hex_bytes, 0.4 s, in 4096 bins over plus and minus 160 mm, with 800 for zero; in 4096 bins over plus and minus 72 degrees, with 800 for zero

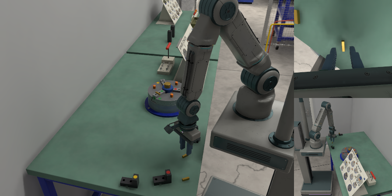R 132 794 814, 0 100 0, -55 0 84, 30. Base. Camera 1679, -2 55 84, 100 4 0

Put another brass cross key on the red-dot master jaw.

80C8018B4800800817BB1800800800
